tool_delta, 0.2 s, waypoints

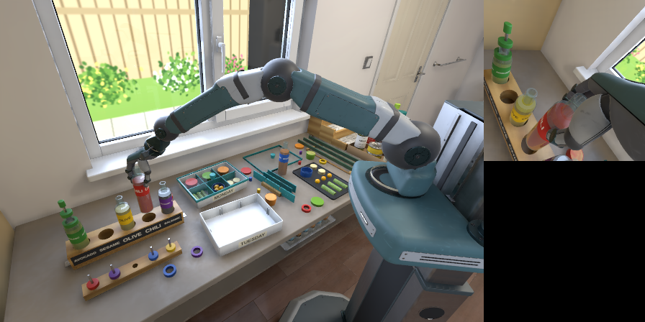R -340 508 678, -7 99 -15, -89 0 46, 38, tips 15 21 124, 21 74 125, 3 74 125. Base. Camera 1518, 1 53 85, 100 -2 0

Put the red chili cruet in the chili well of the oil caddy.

R497500517500500500485t502523494i499485496m501492498 B500500500
